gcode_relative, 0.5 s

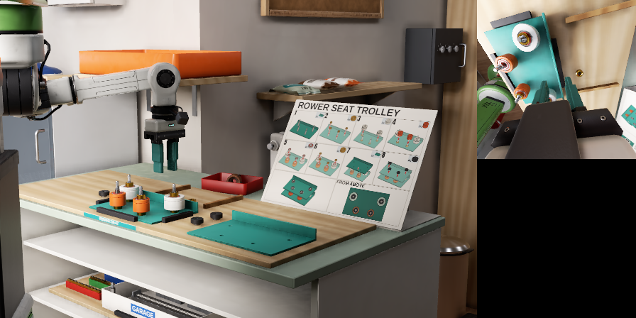R 713 -293 113, -1 0 -100, 65 -76 -1, 34. Base. Camera -1092 -309 449, 98 -9 -17, -9 -100 0

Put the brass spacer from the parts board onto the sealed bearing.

G91 G1 X18.3 Y-56.1 Z-45.7 A0.0 B0.4 C1.6 S37.9
